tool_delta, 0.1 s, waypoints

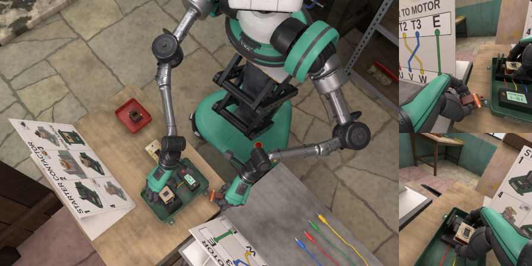R -131 1366 364, 18 96 -20, -75 0 -66, 52, tips 15 13 124, 21 80 126, 4 80 126, -13 80 122, -27 82 109. L 56 1369 361, -43 89 12, 26 -1 97, 18, tips 15 -31 124, 24 -64 125, 6 -64 125, -10 -40 66, -21 -39 59. Base. Camera 2217, -1 92 40, 100 1 0

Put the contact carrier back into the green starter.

R501500500500500500501t500500500i500500500m499500500r500499500l500499500 L500500499500500500482t505461479i497522491m499521489r500500497l500500498
